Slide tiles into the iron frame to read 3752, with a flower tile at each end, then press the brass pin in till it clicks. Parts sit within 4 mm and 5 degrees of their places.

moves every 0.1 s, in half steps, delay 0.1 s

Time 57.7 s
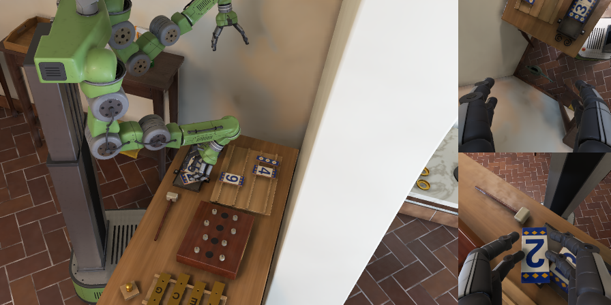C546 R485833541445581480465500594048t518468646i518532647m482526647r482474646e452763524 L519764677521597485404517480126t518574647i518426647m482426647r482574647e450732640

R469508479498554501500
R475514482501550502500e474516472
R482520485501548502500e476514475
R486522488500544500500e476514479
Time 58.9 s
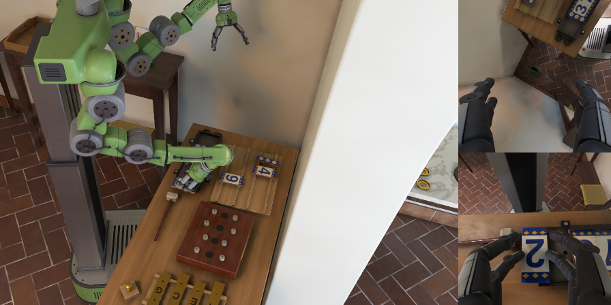C546 R478840538443581516528500596048t518468646i518532647m482526647r482474646e440769512 L518764677521597485404518480126t518574647i518426647m482426647r482574647e450733640

R510512529
R510506536e519502512
R508504537
R509504539
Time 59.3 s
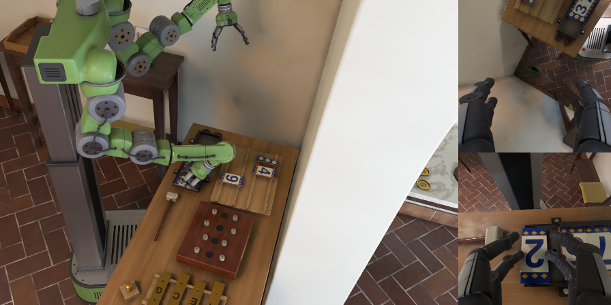C546 R481842545444581515528501596048t518468646i518532647m482525646r482474647e444771514 L518764677521597485404518480126t518574647i518426647m482426647r482574647e450733640

R510504540
R513502548
R515500552
R513500546m500485495r500525492
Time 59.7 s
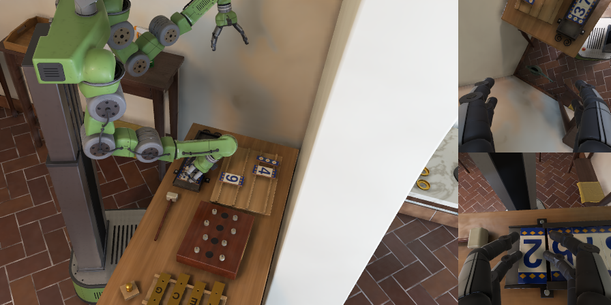C546 R483842554443581515528502596048t518468646i518532647m482522646r482471647e448772518 L518764676521597485404518480126t518574647i518426647m482426647r482574647e450733640

R510500532
hold
R502500503
hold
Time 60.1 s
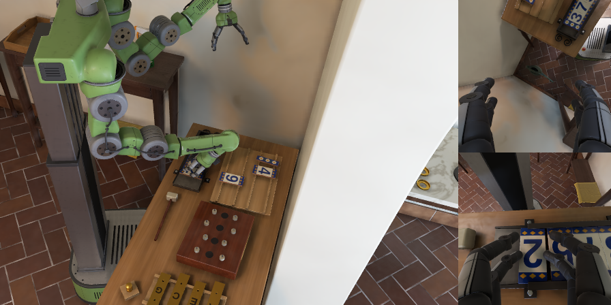C546 R485842560443581515528502596048t518468646i518532647m482522646r482471647e451773521 L518764677521597485404518480126t518574647i518426647m482426647r482574647e450733640

hold
Rt500498500i500502500m500507500r500499499
Rm500514500r500489500
Rr500484499
